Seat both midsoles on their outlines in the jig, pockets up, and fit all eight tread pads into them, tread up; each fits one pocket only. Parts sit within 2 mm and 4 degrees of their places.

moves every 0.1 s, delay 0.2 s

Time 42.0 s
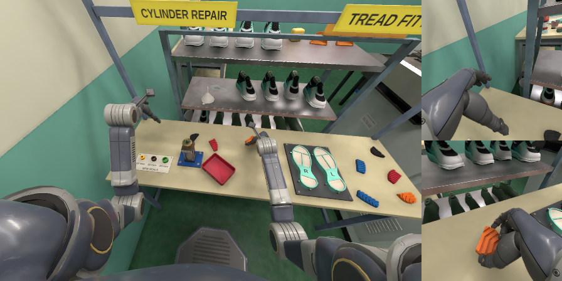C552 R559652370468585542579500561043t516507624i515584625m506544572r490540564l478539558e558630257 L432605376525586545561522424096t515512623i521394624m504394625r487393622l472396602e431625279

R545494469500507500500
R545494470500507500500
R545495470500506500500
R545496470500506500500
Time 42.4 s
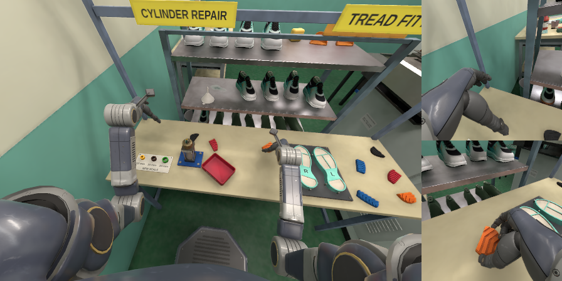C552 R582649356473585545585500552042t516507624i515584625m506544572r490540564l478539558e556632246 L432605376525586545561522424096t515512623i521394624m504394625r487393622l472396602e431625279

R545496469500507500500
R546496469500507500500
R545497469500506500500t499502500
R545498470500506500500
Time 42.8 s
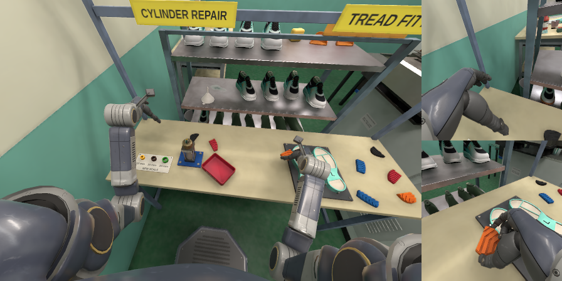C552 R602648342477585548590500543042t516507624i515584625m506544572r490540564l478539558e554632241 L432605376525586545561522424096t515512623i521394624m504394625r487393622l472396602e431625279

R546498470500507500500
R546499469500507500500t500502500
R545500469499507500500
R545502469499507500500
